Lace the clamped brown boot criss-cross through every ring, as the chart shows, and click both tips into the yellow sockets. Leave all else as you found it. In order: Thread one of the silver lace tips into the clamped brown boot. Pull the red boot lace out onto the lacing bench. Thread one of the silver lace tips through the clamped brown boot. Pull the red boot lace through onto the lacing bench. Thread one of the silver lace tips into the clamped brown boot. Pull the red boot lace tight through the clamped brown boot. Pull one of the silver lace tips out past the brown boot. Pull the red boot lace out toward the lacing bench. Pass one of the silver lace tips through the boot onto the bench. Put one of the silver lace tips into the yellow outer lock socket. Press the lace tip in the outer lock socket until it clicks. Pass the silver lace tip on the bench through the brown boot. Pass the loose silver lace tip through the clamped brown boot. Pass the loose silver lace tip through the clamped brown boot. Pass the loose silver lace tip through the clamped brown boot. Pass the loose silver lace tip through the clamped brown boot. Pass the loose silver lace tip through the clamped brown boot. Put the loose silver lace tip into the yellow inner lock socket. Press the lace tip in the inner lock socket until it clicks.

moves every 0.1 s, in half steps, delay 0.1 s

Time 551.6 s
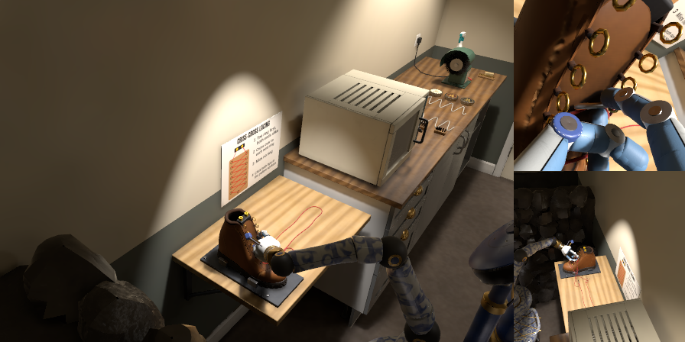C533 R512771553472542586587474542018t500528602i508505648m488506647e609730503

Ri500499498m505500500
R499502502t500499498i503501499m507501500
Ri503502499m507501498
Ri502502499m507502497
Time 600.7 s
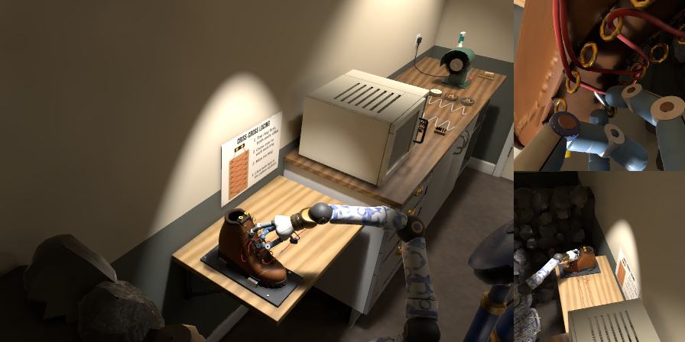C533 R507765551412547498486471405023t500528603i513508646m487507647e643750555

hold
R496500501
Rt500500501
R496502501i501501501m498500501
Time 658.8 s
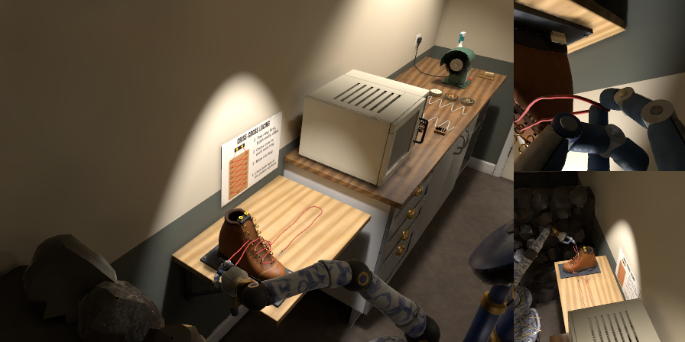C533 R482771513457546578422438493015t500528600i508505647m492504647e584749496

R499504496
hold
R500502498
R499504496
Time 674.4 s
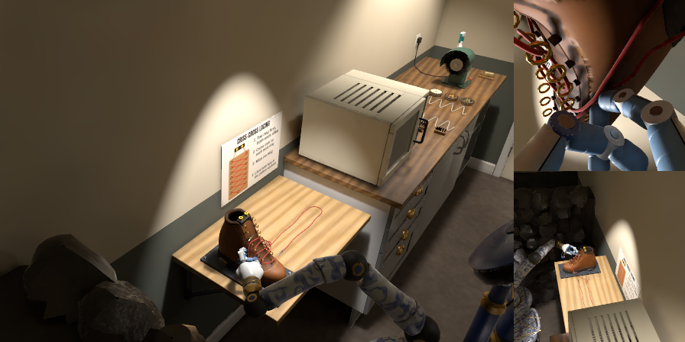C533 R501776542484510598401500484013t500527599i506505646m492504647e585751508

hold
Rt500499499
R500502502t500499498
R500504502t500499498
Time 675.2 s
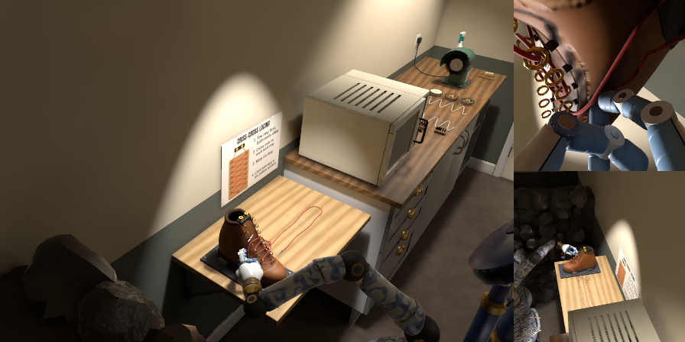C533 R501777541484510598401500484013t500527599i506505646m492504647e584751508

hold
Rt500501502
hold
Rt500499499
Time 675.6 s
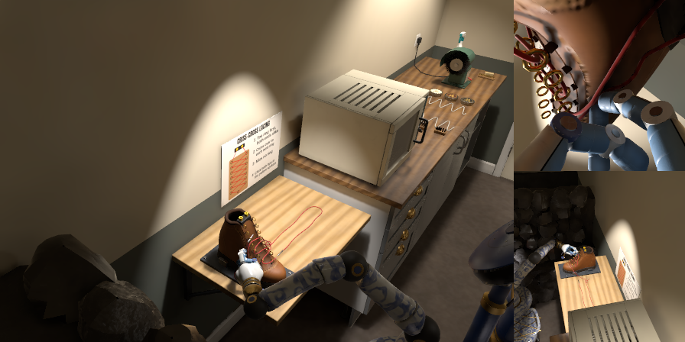C533 R501777541484510598401500484014t500528601i505505646m492504647e584751508

R500500500t500499498
Rt500499498
R498500500
R498498500
R498500499t500500501
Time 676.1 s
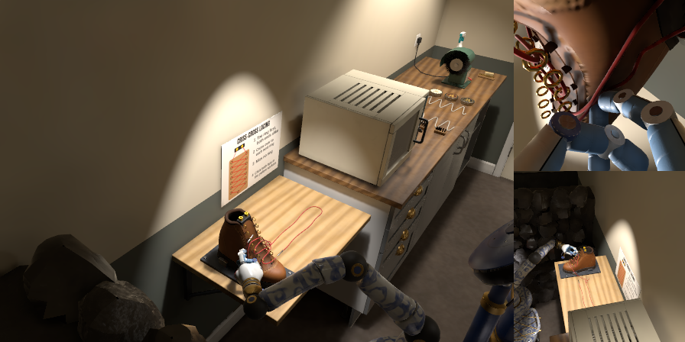C533 R500777541484510598401500484013t500527599i506504646m492504647e584751508

hold
Rt500501502
R500498500t500501502
hold
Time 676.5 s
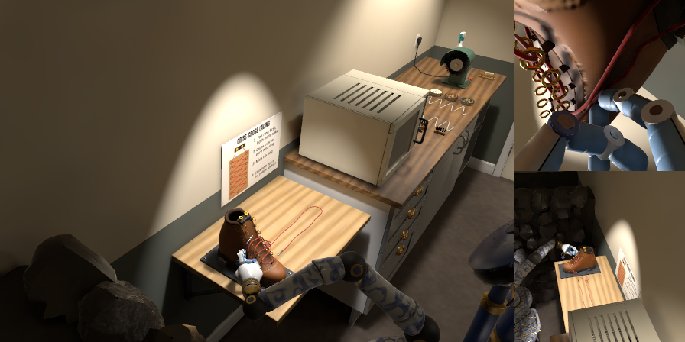C533 R500777541484510598401500484014t500527600i507504646m492504647e584752508

Rt500500498
Rt500499498
R500498498t500499498
R500496492
R501492485498498499500
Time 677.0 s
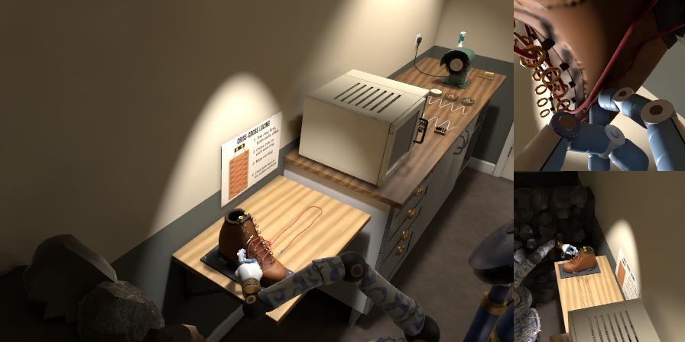C533 R500777541484510598401500484014t500527599i507504646m492504647e584752508

R503488485495494497500e516478488
R508482490492490494500t500500501e529466491
R515474492489482486500t500501502
R519466492484472483500
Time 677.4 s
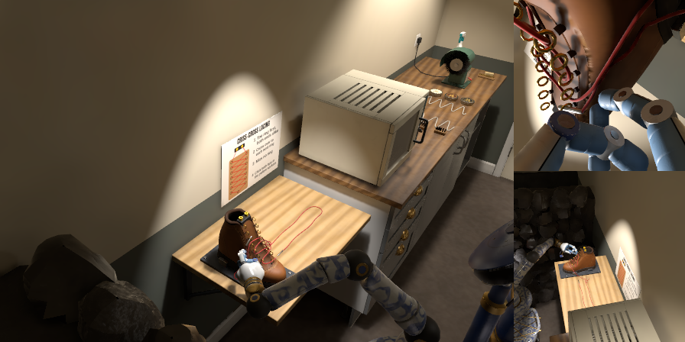C533 R501774538479514597402503479014t500527599i507504646m492504647e587748506

R524458490483464481500
R527456492483460479500t500500498
R526464504477458481500t500499498
R521472520470456484500t500499498
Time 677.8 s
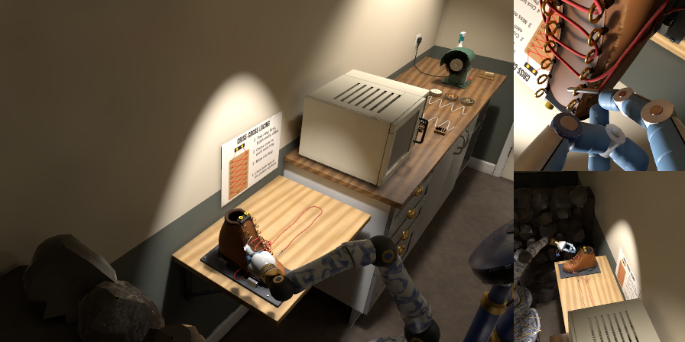C533 R505766536458529586412512453014t500528600i507504646m492504647e604734508

R518480533462456488500
R517486537460454489500
R515488540461452493500t500500501e584478507
R513488540463452498500e568492529
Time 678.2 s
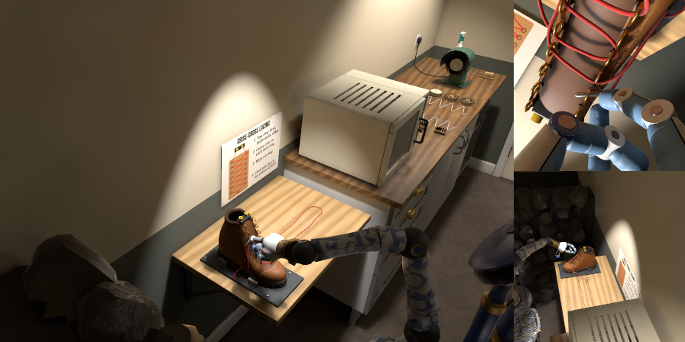C533 R508764541439552559433504426014t500527598i507504646m492504647e626725509

R511488539468458503500t500501502e554506555
R510490533475464506500t500501502
R507492523483474506500
R506494517491484504500t500499498
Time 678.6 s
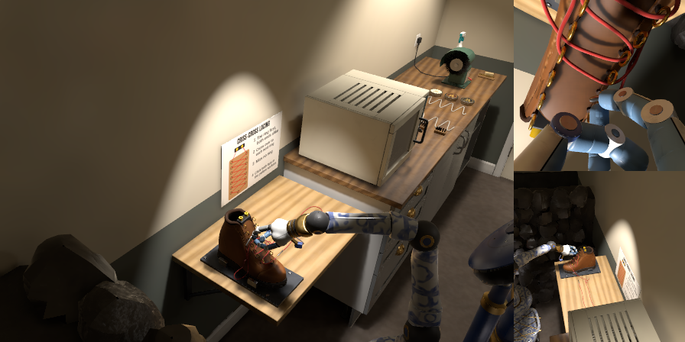C533 R510762547425560529456487411014t500528601i507504646m492504647e637725518

R501498506496492501500t500499498
Rt500499498
hold
hold
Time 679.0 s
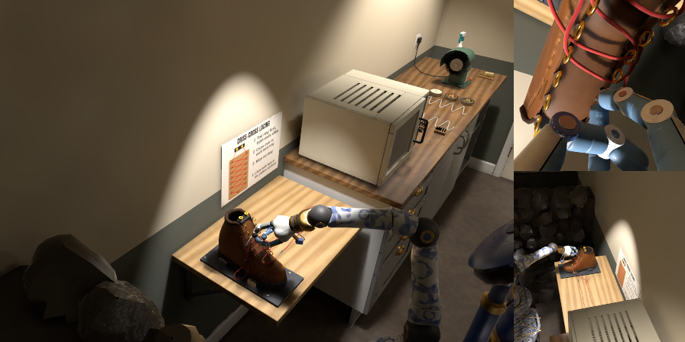C533 R510761548423560523460484410014t500527599i507504646m492504647e639727524

R500500502t500500501i505503500m495503500
hold
Rt500501502i506503500m495503500
Rt500501502
hold
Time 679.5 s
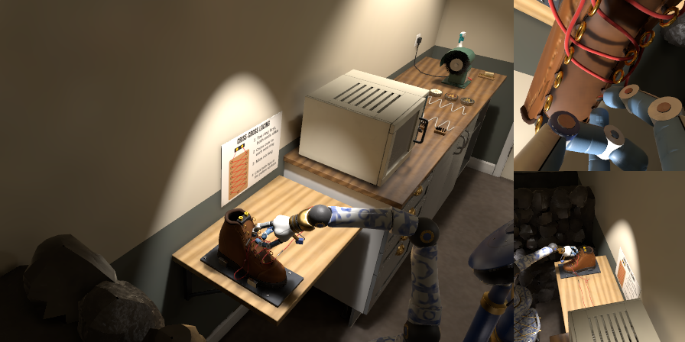C533 R510761548423560523460484410021t500528600i512507646m488507647e639728525

Rt500500498
Rt500499498
Rt500499498
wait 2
R500498498505500497500
R499498494516500490500t500500501
R497498486530500481500t500501502
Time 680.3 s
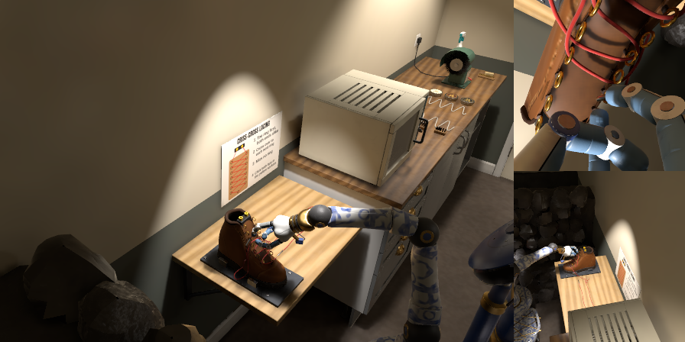C533 R510761548424560524460486409023t500527599i514507646m487508647e639727524

R498498482545500471500
R497496476556500460500t500501502
R496494474563500453500t500501502
R494494473566500450500
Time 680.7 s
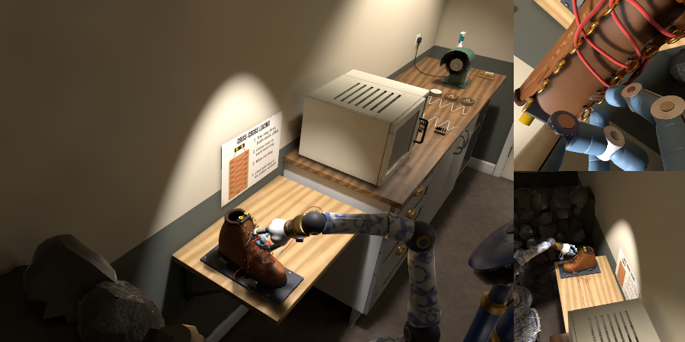C533 R510761545435564542461520410023t500528601i514507646m487508647e632726516

R496496474568500447500t500500501
R495500479568498449500e424524489
R494506483569498453500e429526488
R493508487569498453500t500500499e433526485
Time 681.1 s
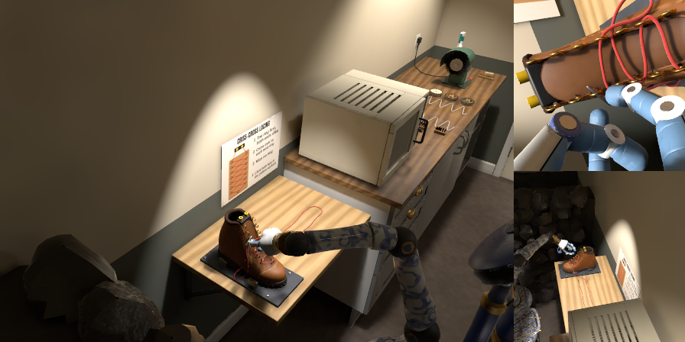C533 R510760541457556570480570432024t500529603i514507646m487508647e617729512

R492510485567498452500
R493510487559502455500t500499500
R493508489551504462500t500500501
R494504493537504473500
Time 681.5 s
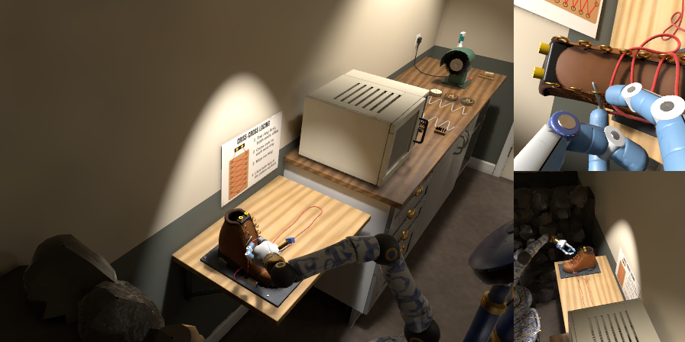C533 R509761539470530591508595471024t500528602i514507646m487508647e605734509

R497502497523502482500
R500502500
R500502500503500497500
Rt500500499
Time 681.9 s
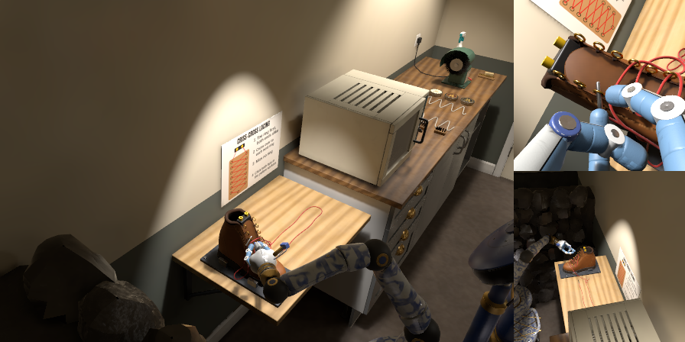C533 R508762539475517595522597489024t500528603i514507646m487508647e599737506

hold
Rt500496508i505504499m495503499
Rt500491519
Rt500490519i505504500m495503499
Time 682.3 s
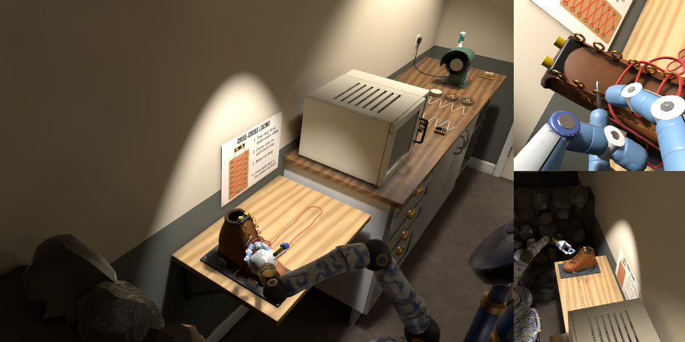C533 R508762539475516595522597489024t500528603i514508646m486508646e599737506

Rt500488518i508504501m493504500
Rt500485517i507504501m492504501
Rt500484516m492504501
Rt500487510m495503501
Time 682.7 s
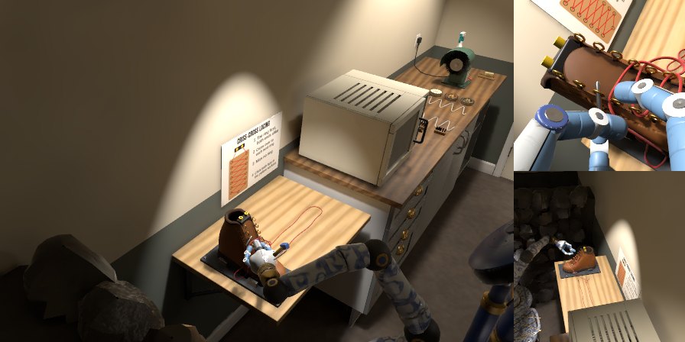C533 R508762539475516595522597489027t500514627i522513646m479512646e599737506

Rt500489506
Rt500490503
Rt500492502
Rt500492502
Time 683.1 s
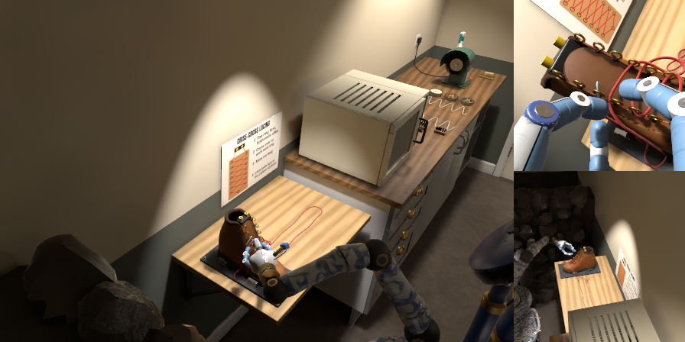C533 R509762539475516595522597489024t500499638i525514647m474515647e599737506

Rt500494501
Rt500497500
Rt500494505
Rt500495506
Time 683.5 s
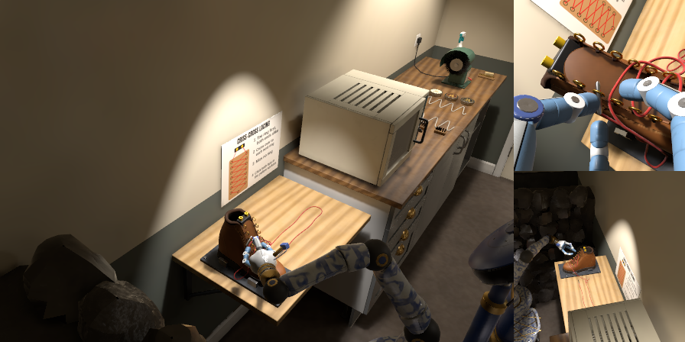C533 R509762539475516595522597489029t500491640i525514647m474515647e599737506

Rt500495505
Rt500497502
hold
Rt500499501
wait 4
Ri495497501
hold
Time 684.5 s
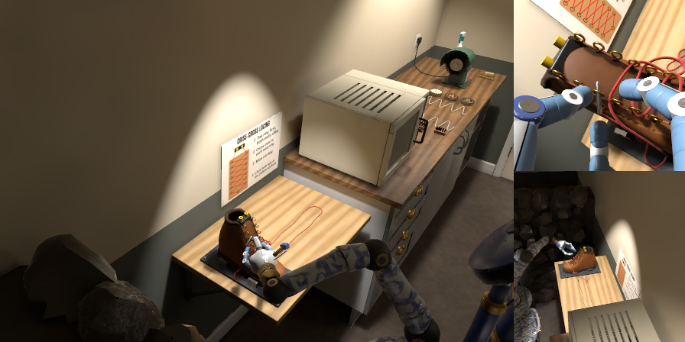C533 R509762539475516595522597489033t500485647i525514647m474515647e599737506

Ri495497501
Ri493496500
Ri493496499
hold
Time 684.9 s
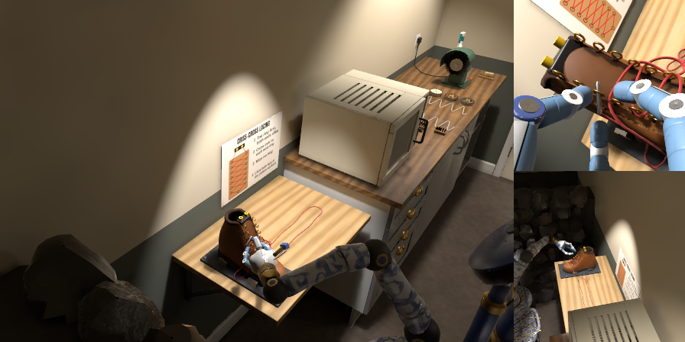C533 R509762539475516595522597489029t500485647i519511648m474515647e599737506

hold
hold
hold
R495504505
R490508509
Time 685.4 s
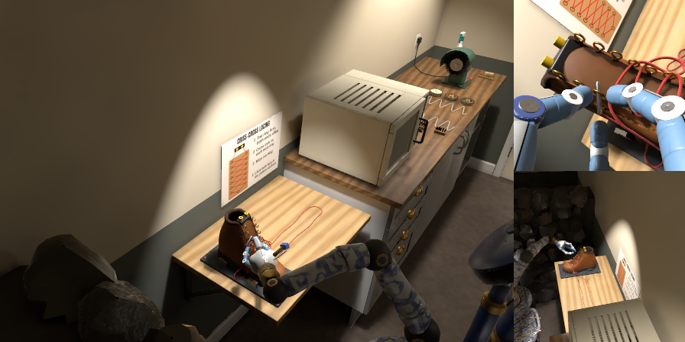C533 R509762539475516595522597489025t500485647i514508647m474515647e599737506

R488510511
R488510509502500501500
hold
R497502503
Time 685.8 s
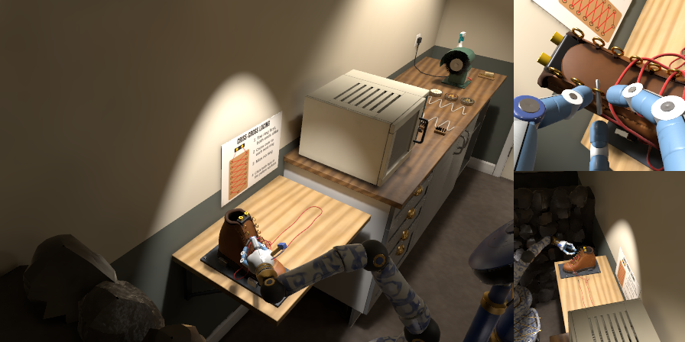C533 R506764540475516596521597489025t500485647i514508647m474515647e597738507

hold
hold
R499504504498500500500
R496506509
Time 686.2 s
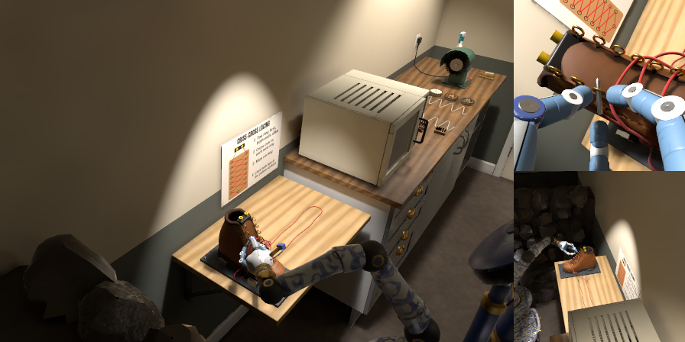C533 R506764541475515596521597490025t500485647i514508647m474515647e597739507

R496508511
R496506509498502500500
R500502508
R501498506
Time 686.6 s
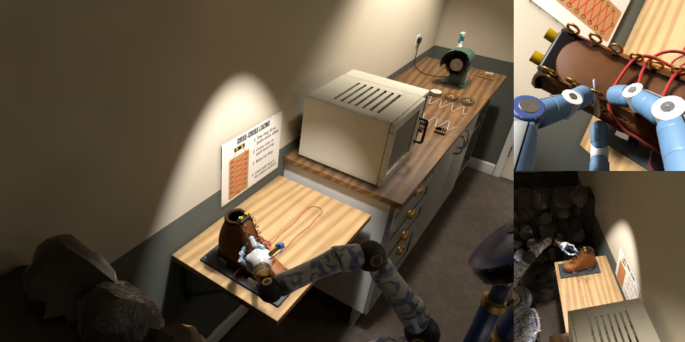C533 R505765543476517596521597488025t500485647i514508647m474515647e596739508

R503496505498502500500
R503498503495504503500
R501498504491506506500e496506507
R503496503487506507500
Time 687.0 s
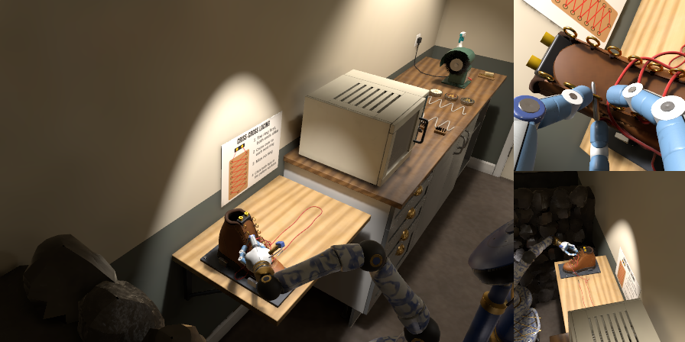C533 R506765544477519596519597485025t500485647i514508647m474515647e596740508

R501496506485504508500
R503494503484502510500
R503496503485500508500
R503496503487498507500
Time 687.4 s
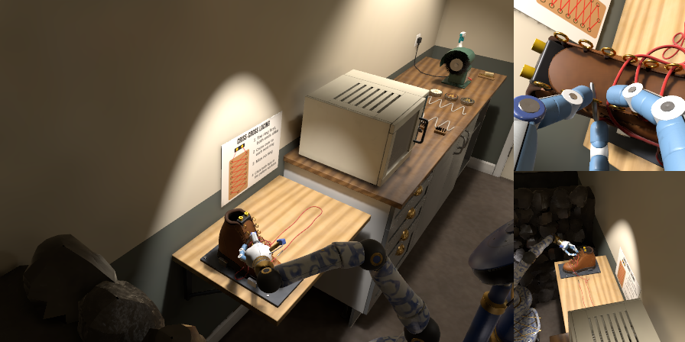C533 R506765545478528594513596475025t500485647i514508647m474515647e597740510

R500496502
hold
hold
hold
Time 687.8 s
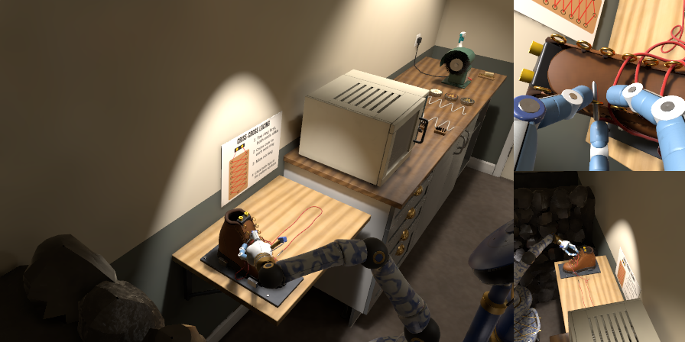C533 R506764545477531592511595471025t500485647i514508647m474515647e598739510

R500500502494496501500
R503498503489494505500
R503496505485490506500
R503498505483488506500
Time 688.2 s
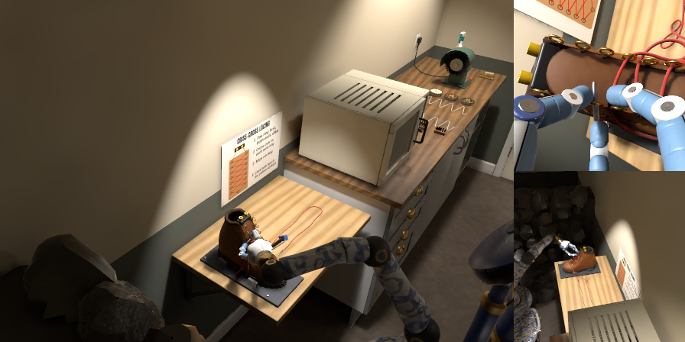C533 R506764545474535590510594466025t500485647i514508647m474515647e600737511

R504498507483486508500
R503498505483486508500
R501498506485486506500
R501498506485486506500e536488514
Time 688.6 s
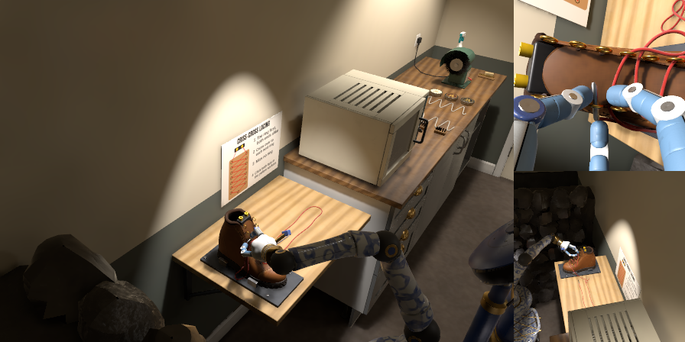C533 R506764546463544582509590456025t500485647i514508647m474515647e608733513

R501498506485484506500
R501500506485484506500
R501498506487484507500
R501500506487484507500
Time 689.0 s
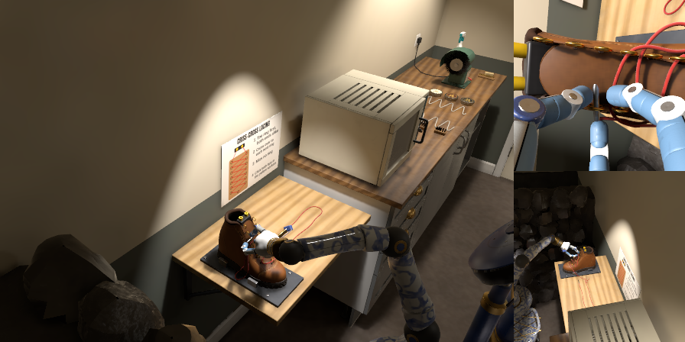C533 R506764547453550573511585449025t500485647i514508647m474515647e615731515

R501500506487484507500
R501500506487484505500
R501500504487484505500
R501500506487484505500
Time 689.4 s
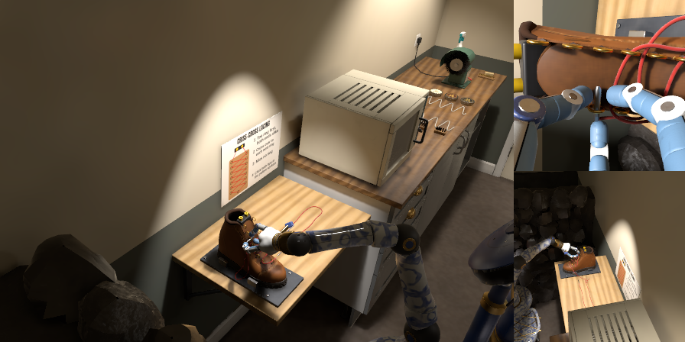C533 R506764548443554562513581443025t500485647i514508647m474515647e622728516

R501500504489486505500
R501500504491488504500
hold
hold
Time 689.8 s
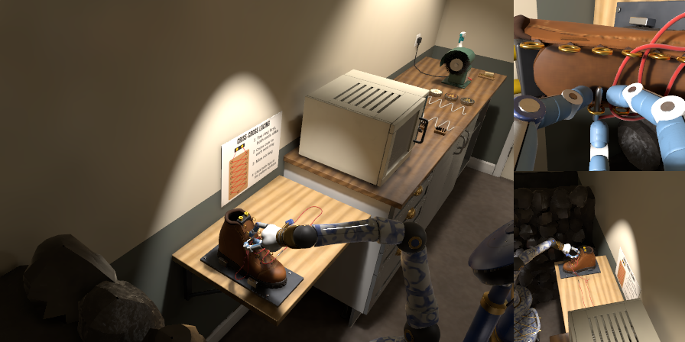C533 R506765548436556553516577438025t500485647i514508647m474515647e627727517

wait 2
R500500500
R500502498499502502500
R499502496
R501502496497502503500
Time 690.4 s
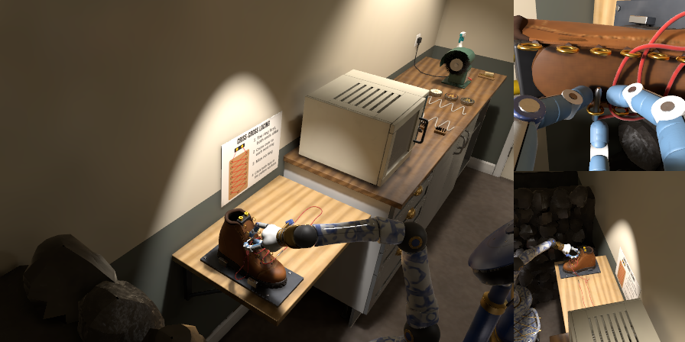C533 R506765548436556553515577437025t500485647i514508647m474515647e627727518

hold
hold
hold
Rm506496500
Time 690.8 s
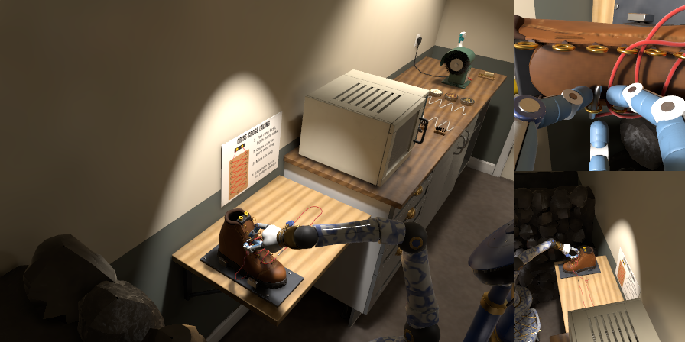C533 R506765547436556552514576436025t500485647i514508647m474515647e628727517

hold
hold
hold
Rm501500500
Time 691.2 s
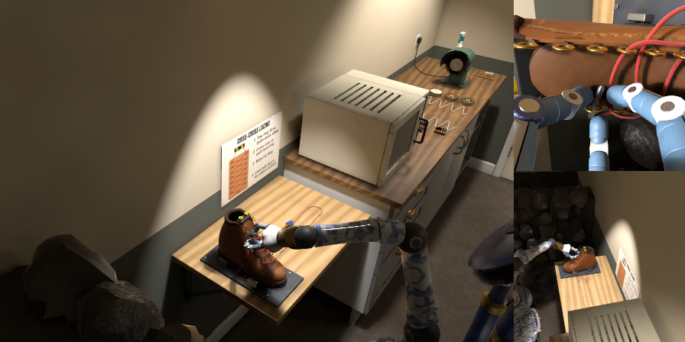C533 R506765547436556552514576436021t500485647i514508647m479511647e628727517

hold
hold
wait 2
Rt500506500i495497500
hold
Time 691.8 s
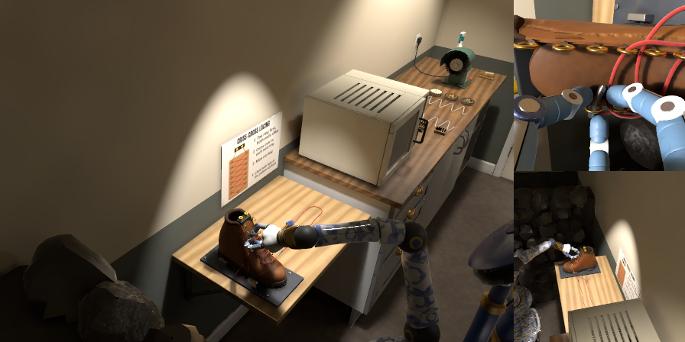C533 R506765547436556552514576436020t500485647i514508647m480512647e628727517

Ri495497500
Rt500503499i496498499
Rt500505498i495497498
Rt500506497i493495497
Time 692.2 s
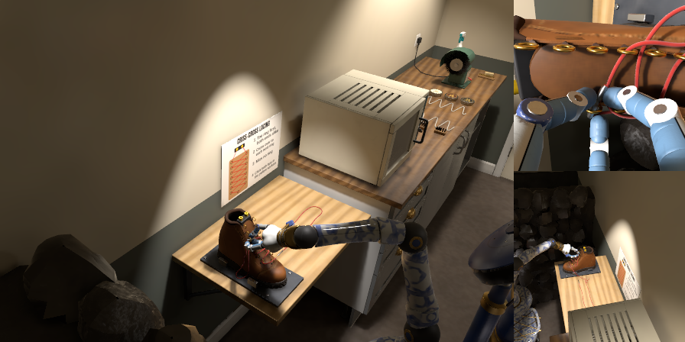C533 R506765548436556552514576436015t500489647i510506647m480512647e628727517

Rt500507497i493494497
Rt500508496i493493496
Ri493492495
Rt500509495i495492495
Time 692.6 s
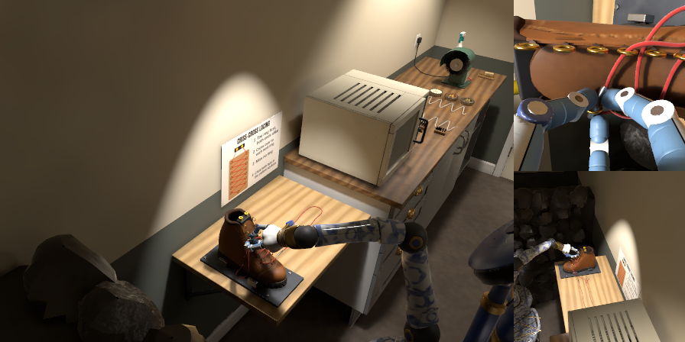C533 R506765548436556552514576436013t500490647i508506647m480512647e628727517

hold
hold
Rt500501500i501499500m495503500
Ri502498500
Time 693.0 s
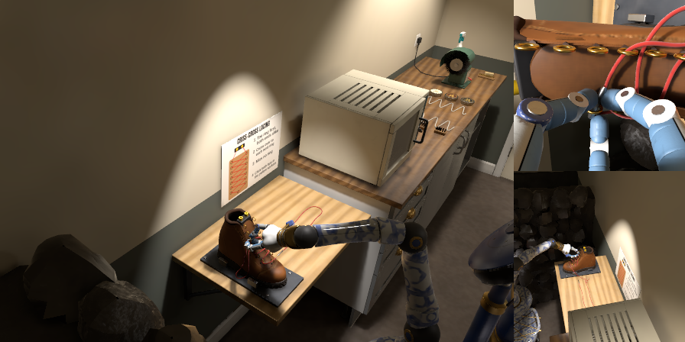C533 R506765548436556552514576436013t500490646i508506647m480512647e628727517

hold
Rt500503499i501496499
Rt500505498i499496498
Rt500507497i498496498
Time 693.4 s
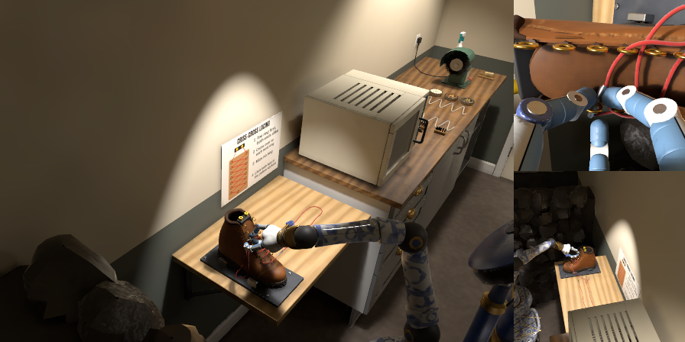C533 R506765547436556552514576436019t500488648i510505647m475514647e628727517

hold
hold
hold
R498498500498502500500t500502499i498499500
